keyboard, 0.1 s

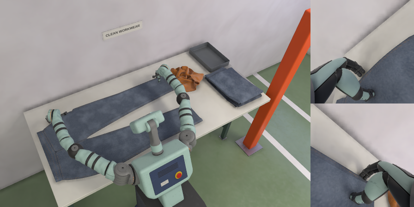R 65 1541 1629, 0 100 0, -24 0 97, 44, tips 13 12 104, 18 68 105, 4 68 105. L -663 1541 1163, 0 100 0, 79 0 -62, 45, tips 13 -11 104, 18 -68 106, 3 -68 105. Base. Camera 1554, 2 75 66, 100 -3 0

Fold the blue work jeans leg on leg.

R> z2 thumb 1 2 0 L> thumb 0 -2 0
